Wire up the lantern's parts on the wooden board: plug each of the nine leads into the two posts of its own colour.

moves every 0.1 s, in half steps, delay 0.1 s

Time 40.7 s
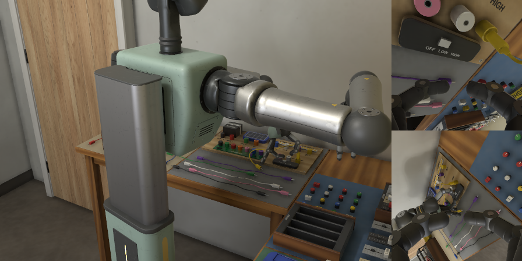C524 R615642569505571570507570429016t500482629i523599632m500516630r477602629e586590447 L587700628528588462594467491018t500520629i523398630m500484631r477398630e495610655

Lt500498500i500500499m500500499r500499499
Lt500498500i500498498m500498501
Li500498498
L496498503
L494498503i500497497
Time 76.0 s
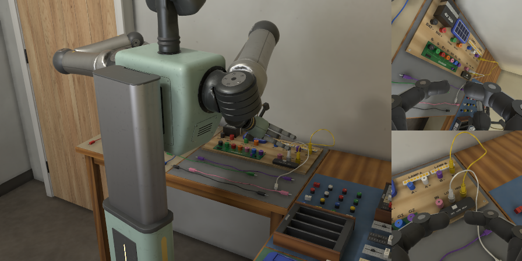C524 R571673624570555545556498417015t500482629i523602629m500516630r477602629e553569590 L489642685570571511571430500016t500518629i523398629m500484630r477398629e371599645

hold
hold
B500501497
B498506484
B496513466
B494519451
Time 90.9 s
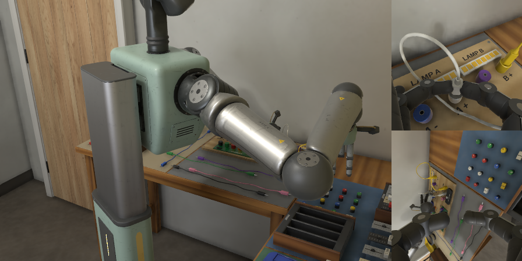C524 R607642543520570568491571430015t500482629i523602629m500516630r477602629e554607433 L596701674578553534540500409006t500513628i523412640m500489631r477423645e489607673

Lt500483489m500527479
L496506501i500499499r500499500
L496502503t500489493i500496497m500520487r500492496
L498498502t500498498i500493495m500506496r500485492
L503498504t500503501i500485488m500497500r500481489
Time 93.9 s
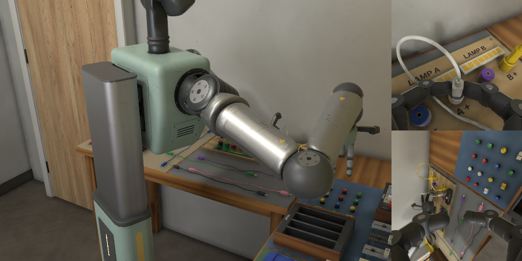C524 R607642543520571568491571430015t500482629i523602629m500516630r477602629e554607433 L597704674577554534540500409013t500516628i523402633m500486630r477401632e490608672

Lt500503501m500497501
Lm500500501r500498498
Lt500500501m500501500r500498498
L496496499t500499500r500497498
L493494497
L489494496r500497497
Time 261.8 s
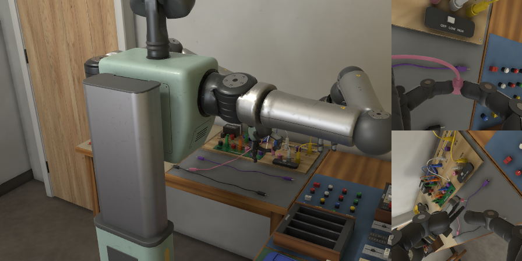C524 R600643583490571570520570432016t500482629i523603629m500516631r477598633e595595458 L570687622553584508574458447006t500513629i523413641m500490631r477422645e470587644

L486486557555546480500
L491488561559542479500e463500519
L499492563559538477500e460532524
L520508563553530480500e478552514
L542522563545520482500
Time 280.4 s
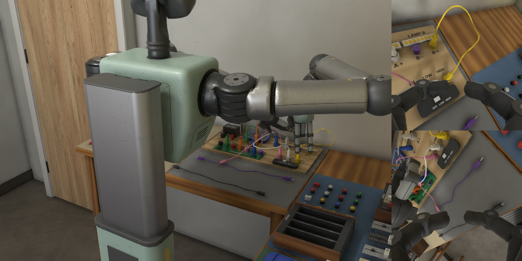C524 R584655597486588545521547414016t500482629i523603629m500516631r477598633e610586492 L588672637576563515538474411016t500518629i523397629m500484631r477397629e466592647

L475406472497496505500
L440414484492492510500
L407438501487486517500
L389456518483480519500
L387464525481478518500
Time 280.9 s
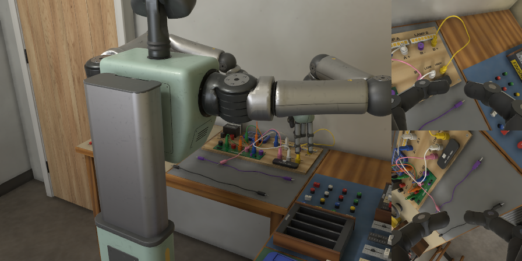C524 R583655597486588545521547414016t500482629i523603629m500516631r477598633e610586492 L573652634570570516548471417016t500518629i523397629m500484631r477397629e454577651

L387470527481476518500e429460513
L387472527481474516500e428462509
L387470525480472514500e422470508
L387470525482470511500e420474505
L385472527483468507500
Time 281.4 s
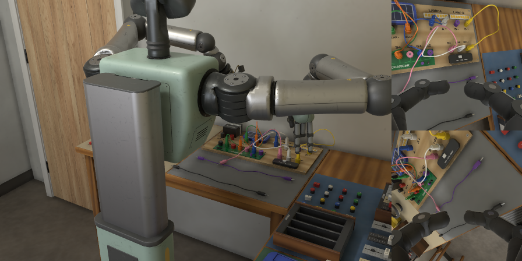C524 R584655597486588545521547414016t500482629i523603629m500516631r477598633e610586492 L543644642555581518570466437016t500518629i523397629m500484631r477397629e432568654

L385472527482468503500
L385472527484468501500
L385472525485468497500
L387472525488468490500e380510477
L385472525490468488500e368518467
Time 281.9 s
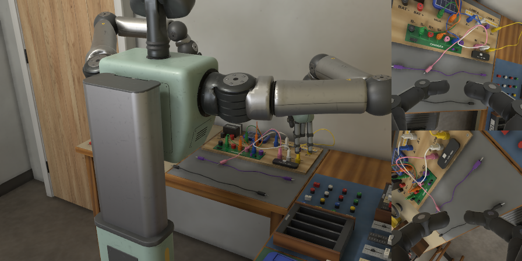C524 R583655597486588545521547414016t500482629i523603629m500516631r477598633e610587492 L513637649550584522584458466016t500518629i523397629m500484631r477397629e401568651

L385472525489470484500e363534454
L387472525491472481500e361546440
L387474525494474479500e360558422
L387474525496476476500
L387472525495478474500
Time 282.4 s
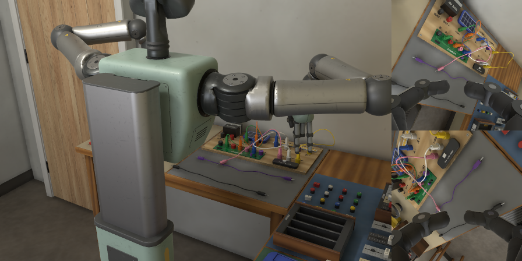C524 R583655597486588545521547414016t500482629i523603629m500516631r477598633e610587492 L482629657558576530581441493016t500518629i523397629m500484631r477397629e363582632

L387472525497480474500
L396476521500482476500
L408478519498486480500
L435484514499492486500e473550428
L461490509501496492500
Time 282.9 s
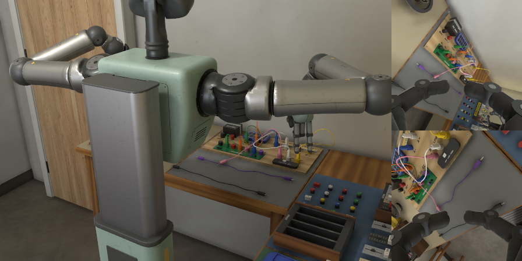C524 R583655597486588545521547414016t500482629i523603629m500516631r477598633e610586493 L455622663568563538566425506016t500518629i523397629m500484631r477397629e344602602

L482494503499498496500
hold
hold
hold
hold
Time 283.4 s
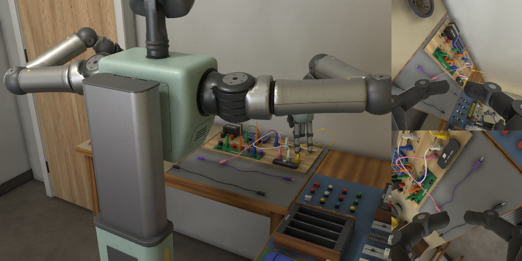C524 R583655597486588545521547414016t500482629i523603629m500516631r477598633e610586493 L452621664569561539564423508016t500518629i523397629m500484631r477397629e343604599

hold
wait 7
R498500498498500500500
R487508508494500501500
R471518521490498502500
R450532540480498502500
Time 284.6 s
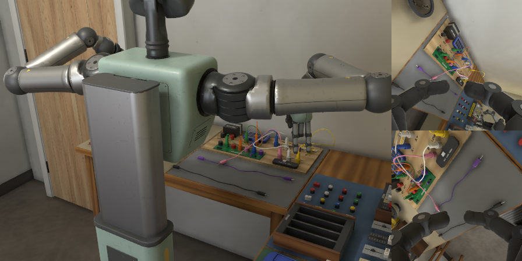C524 R580657599485590541521544413016t500482629i523603629m500516631r477598633e611586499 L452621664569561539564423507016t500518629i523397629m500484631r477397629e343604599

R433544555472496503500
R420552563468496504500
R418554566470496503500
R416554564472496503500e452504659
R418554562474496505500e445512642
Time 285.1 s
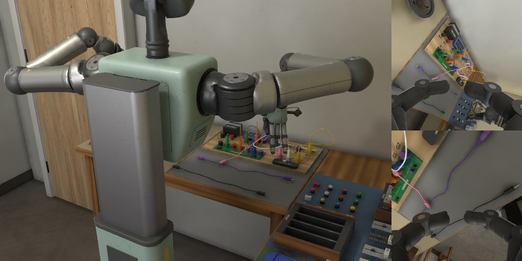C524 R560672616481597514523519405016t500482629i523603629m500516631r477598633e606585541 L452622665569561539564423508016t500518629i523397629m500484631r477397629e343604599

R418554564477496510500e438526627
R418558564480494514500e430534616
R420558563481494516500
R420558563479496520500
R424558561478496524500
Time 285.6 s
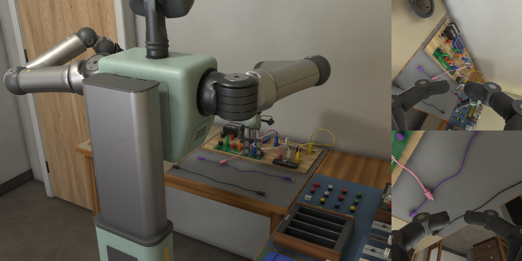C524 R537688633467594492527501404016t500482629i523603629m500516631r477598633e584594573 L452621664569561539564423508016t500518629i523397629m500484631r477397629e343604599

R433558555478498524500e374534590
R447562544480498522500e362536580
R466562535485498519500e362552560
R480552522492498514500e398552531
R494536509
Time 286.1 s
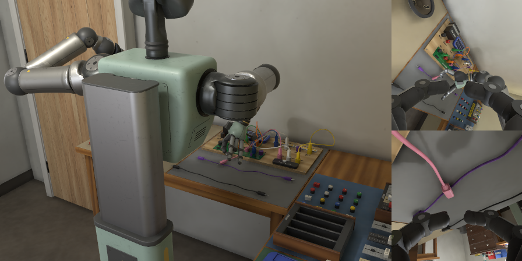C524 R523704644451583475531490405016t500482629i523603629m500516631r477598633e551606591 L451621665569561539563423508016t500518629i523397629m500484631r477397629e343604599

R502522498
R501508496
hold
hold
R499498496
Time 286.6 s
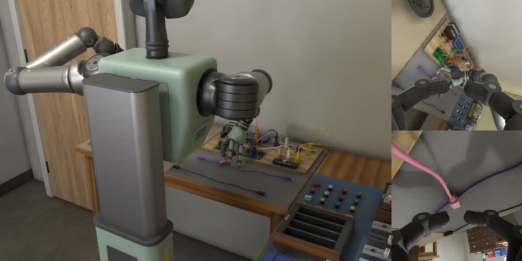C524 R523707645450583475530490405016t500482629i523603629m500516631r477598633e550609591 L452621664569561539564423507016t500518629i523397629m500484631r477397629e343604599

hold
hold
R503498493 L503496495
hold
L501498496
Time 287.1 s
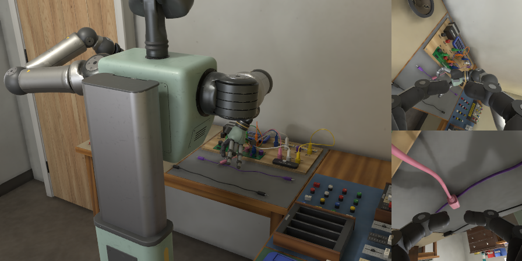C524 R524707644450583476530490405016t500482629i523603629m500516631r477598633e550609591 L452621664569561539564423508016t500518629i523397629m500484631r477397629e343604600

hold
hold
R499500494501494496500 L501498496
R499502494504488491500
R497502494504486491500
R497504494504486491500
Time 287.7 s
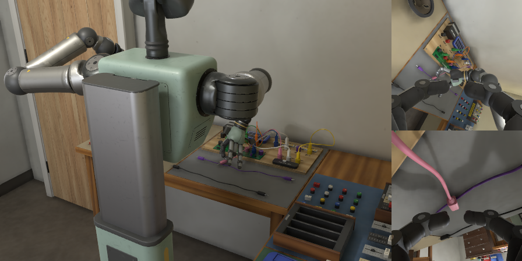C524 R524708644456586474536491407016t500482629i523603629m500516631r477598633e548607592 L452621664569561539564423508016t500518629i523397629m500484631r477397629e343604600

R499512496503490493500
R500518498
R498512500
R495504507
R494498511
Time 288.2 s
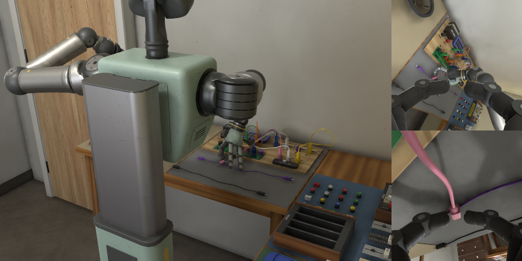C524 R523711645460588473540490409016t500482629i523603629m500516631r477598633e543610593 L452621664569561539564423508016t500518629i523397629m500484631r477397629e343604600

R494498509
hold
R500498498
hold
hold
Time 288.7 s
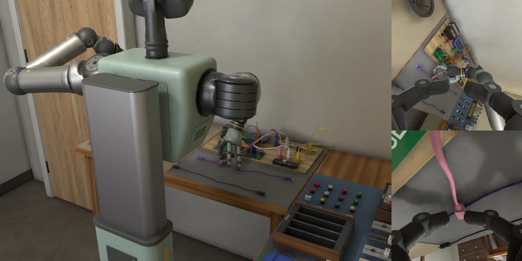C524 R522711647460588473540490409016t500482629i523603629m500516631r477598633e540612593 L452621664569561539564423508016t500518629i523397629m500484631r477397629e343604600

hold
hold
R501502494
R501508494
R501510494
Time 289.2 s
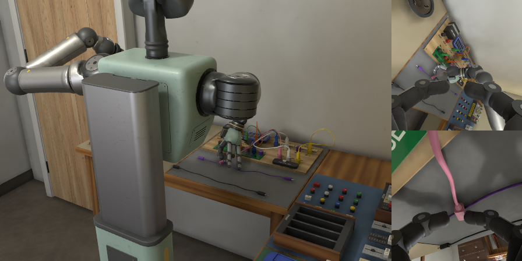C524 R522712647460588473540490409016t500482629i523603629m500516630r477598633e540612593 L452621664569561539564423508016t500518629i523397629m500484631r477397629e343604600

R501508494
R501506494
hold
R501498496
R499496494
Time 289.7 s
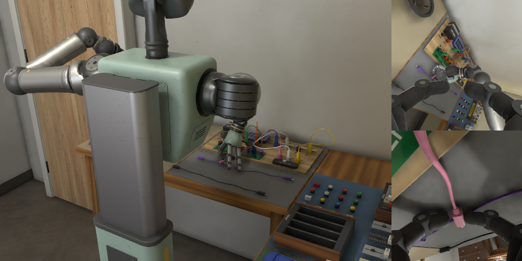C524 R522714647460588473540490409016t500483629i523603629m500516630r477598633e539614592 L452621664569561539563423507016t500518629i523397629m500484631r477397629e343604600

hold
R501498496
hold
hold
R500498490
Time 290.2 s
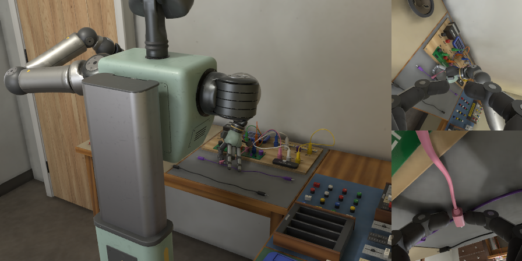C524 R522714647460588473540490409016t500482629i523603629m500516630r477598633e540613592 L452621664569561539564423508016t500518629i523397629m500484631r477397629e343604600

R501498486
hold
hold
hold
Rt500501500m500498500
R499500496t500505500m500495500
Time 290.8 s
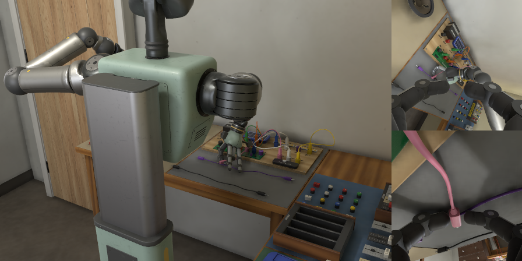C524 R523714645460588473540490409015t500483629i523603629m500516630r477598633e542612592 L452621664569561539564423508016t500518629i523397629m500484631r477397629e343604600

hold
Rm500495500
Rt500499499m500499499
Rt500504496i500498501m500491494r500503497
Rt500510493i500495504m500482488r500501500
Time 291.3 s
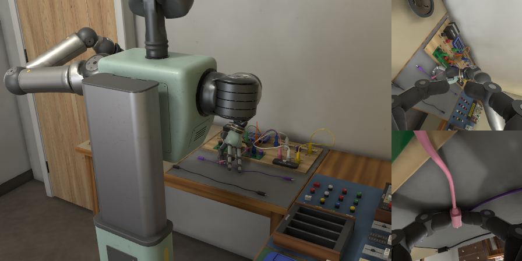C524 R522714645460588473540490409009t500485628i523602630m500511630r477598634e541613592 L452621664569561539564423508016t500518629i523397629m500484631r477397629e343604600

Rt500514491i500494505m500478485r500497502
Rt500510494i500494505m500484490r500495504
Rt500508496i500494505m500489494r500494505
R499496496t500509495i500494505m500486492r500493505
R499482496t500511494i500494505m500484490r500495503
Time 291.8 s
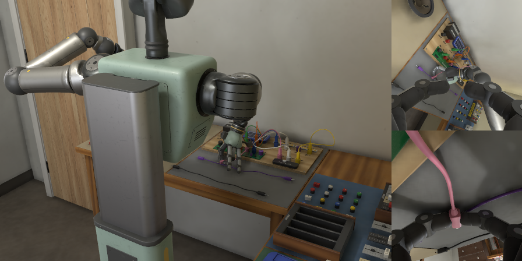C524 R522714645460588473540490409007t500486628i523597634m500510629r477591638e541612592 L452621664569561539564423507016t500518629i523397629m500484631r477397629e343604600

R501466496502500500500t500510494i500494505m500485491r500497502
R505446493508502486500t500508495i500493505m500488493r500496502
R508430486513504473500t500505497m500492496r500495503
R513420481518504462500t500506497i500497502m500491495r500496502
R520424476520504454500t500508495m500488493r500496502
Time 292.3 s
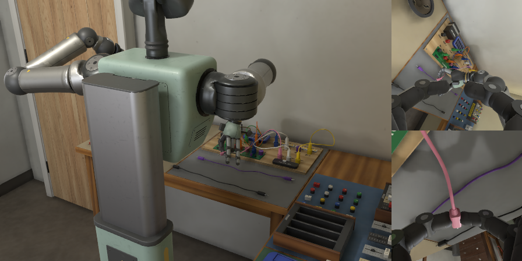C524 R524699644476595482536492407007t500486628i523589640m500510629r477585642e557595590 L452621664569561539563423507016t500518629i523397629m500484631r477397629e343604600

R531430470518506454500t500509494m500486491
R540438464514508457500t500511494m500484490r500497501
R543446466511508459500t500512492m500482488
R537458471508506466500t500513491m500480486r500497501
R528470477506502475500r500497501e484464501
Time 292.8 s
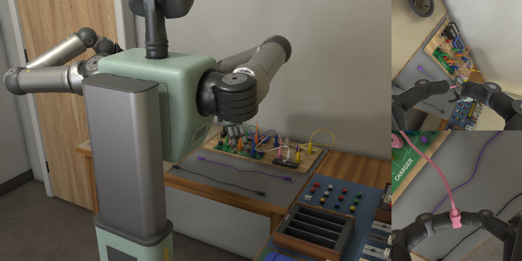C524 R535684636514599496527492404006t500486628i523588640m500510629r477580644e563578586 L452621664569561539563423507016t500518629i523397629m500484631r477397629e343604600

R518482485503500483500t500512494i500499501m500482490r500497501e478470504
R508490490501500492500t500508496i500498501m500488494r500496502
Rt500507497i500499500m500490496
Rm500490495r500499500
Ri500504498r500501500
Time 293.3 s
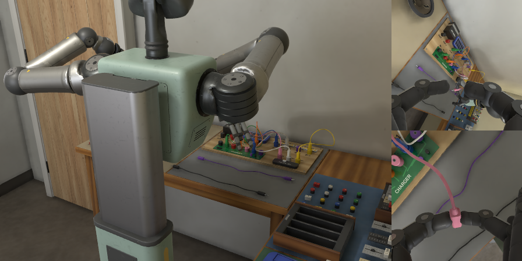C524 R538681635522598497526491404007t500486629i523583644m500511630r477576646e561573586 L452621664569561539564423508016t500518629i523397629m500484631r477397629e343604600

hold
hold
hold
R500500498
hold
hold
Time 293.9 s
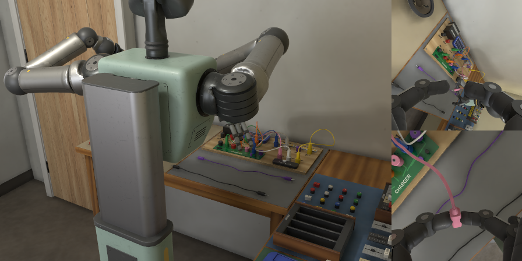C524 R537681635522598497526491404007t500486629i523588641m500511630r477577646e561574586 L452621664569561539564423508016t500518629i523397629m500484631r477397629e343604600

hold
B500502498
B499509493
B498518486
B497528478
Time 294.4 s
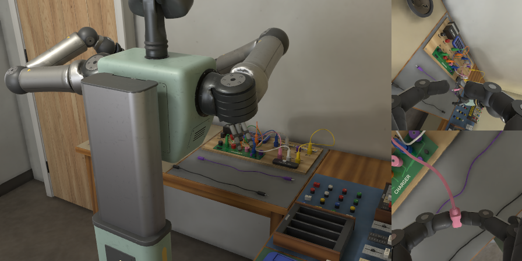C524 R537681634521598497524491403007t500486629i523588641m500511630r477577646e558574586 L452621665570561538564423506016t500518629i523397629m500484631r477397629e341604604

B497537471
B496544466
B496549461
B496555457
B496557455
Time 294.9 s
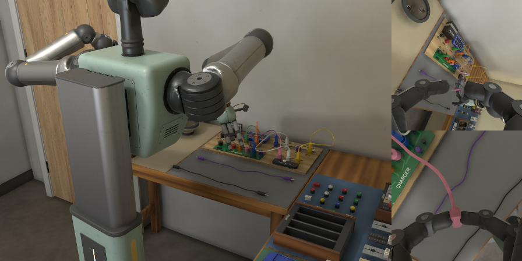C524 R529681636521598494511491401007t500486629i523588641m500511630r477577646e544574585 L449621678574561528564423497016t500518629i523397629m500484631r477397629e331604632

B496558454
B496558453
B496558454
B496555456
B496550460
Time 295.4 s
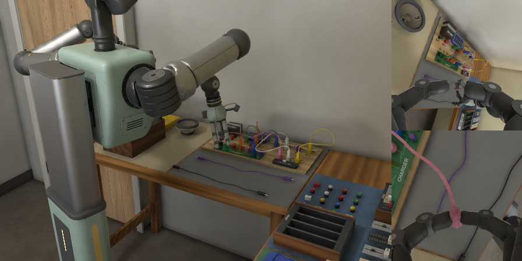C524 R520681639520598490494491401007t500486629i523588641m500511630r477577646e526574586 L448621695578561514563423486016t500518629i523397629m500484631r477397629e325604669

B497543466
B497535472
B498527478
B498517486
B499509493
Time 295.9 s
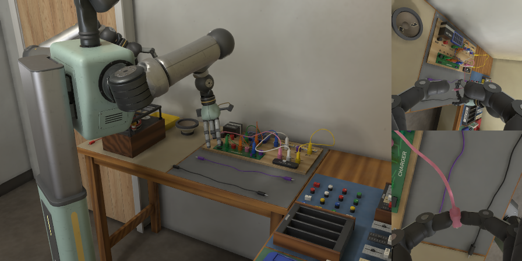C524 R515681642519598488484491402007t500486629i523588641m500511630r477577646e516573587 L450622704579561507561423480016t500518629i523397629m500484631r477397629e324604691

hold
hold
hold
hold
hold
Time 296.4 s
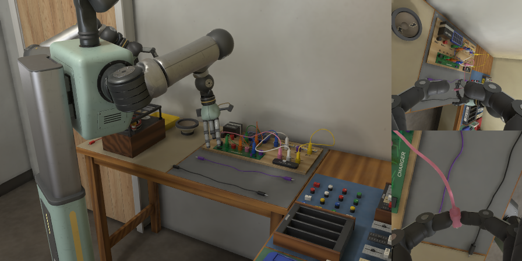C524 R515681641518598488484491402007t500486629i523588641m500511630r477577646e516573588 L450621704579561506561423480016t500518629i523397629m500484631r477397629e324604691

R508498511504498497500
R521496527508496497500
R538496550510490500500
R551496568513486502500
R558498575509484494500
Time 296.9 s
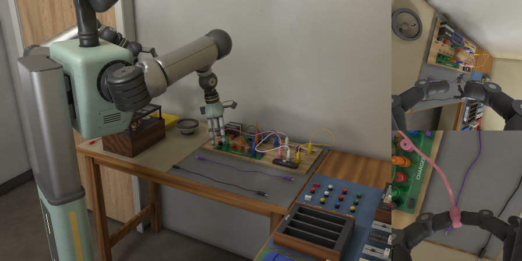C524 R523681652519598496490498401007t500486629i523588640m500511630r477577646e514575590 L450621704579561506561423480016t500518629i523397629m500484631r477397629e324604691

R562502574505482483500t500508495i500499500m500487493r500500499
R557508557503484461500t500510494m500485491e454536551
R549514534501488441500t500511493i500498501m500483489e454546547
R539520515502490433500t500513492i500496502m500481487e457562542
R534520508504492430500t500514491i500495503m500479486r500501500e456580538 Le505500503
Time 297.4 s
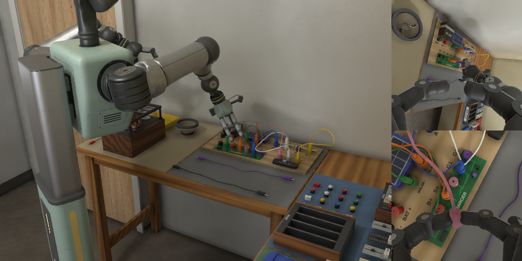C524 R538684666555583502503500400006t500486629i523586642m500510630r477577645e503585602 L449622704579561506561423480016t500518629i523397629m500484631r477397629e324604691

R531520502505496428500t500515490m500478484e448600536
R531522501506496430500i500497501e444612528
R537526501502496447500e452608515
R545526500502498465500e471586499
R542522496503498481500i500497501e490558492
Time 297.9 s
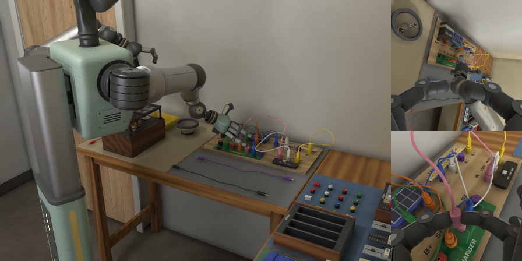C524 R550690668589546506506500400006t500487629i523581644m500511630r477578645e493610607 L450621704579561506561423480016t500518629i523397629m500484631r477397629e324604691

R530516495e504534489
R516506497t500513491i500497501m500479486r500499500
R504500497500500500500t500510494i500497502m500484491r500498501
Rt500507496i500497501m500489495r500498501
Ri500499501
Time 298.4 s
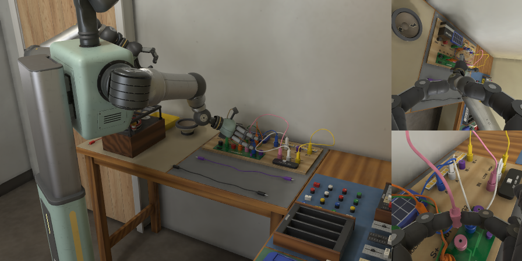C524 R554693668590543506507500400006t500486629i523577646m500511630r477576646e493614606 L450621704579561506561423480016t500518629i523397629m500484631r477397629e324604691

Rr500501500
R497504494t500508495i500501499m500487492
R488520492504500497500t500509494i500501499m500486491e495524495
R482530491e492536491
R490526492502500498500e493530493
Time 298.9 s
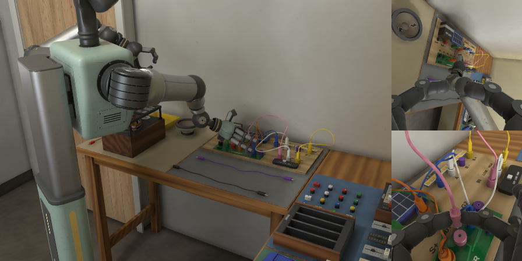C524 R552697667591542507507501400006t500486629i523577645m500510630r477578646e493618604 L450621704579561506561423480016t500518629i523397629m500484631r477397629e324604691

R497518494e491522498
R499518496m500485491e493518497
R498514498e493516497
R499506496
Rt500511493m500483489
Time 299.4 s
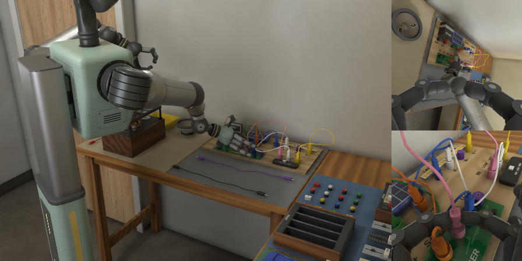C524 R552701667591541507507501400006t500486629i523577645m500510630r477578646e492622603 L450621704579561506561423480016t500518629i523397629m500484631r477397629e324604691

Rt500513492m500480487
Rt500515491m500477484
Rt500517488m500474480
R499504496t500519487m500472478
R500512498t500520486m500471476
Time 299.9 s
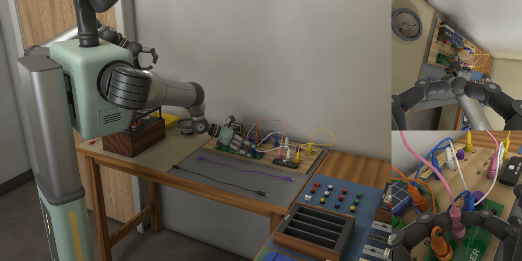C524 R552701667591541507507501400006t500487629i523577645m500511630r477578646e492622603 L450621704579561506561423480016t500518629i523397629m500484631r477397629e324604691

R497516496
Rm500470476
hold
hold
R499504496t500518487i500502499m500472478r500502499e505504495
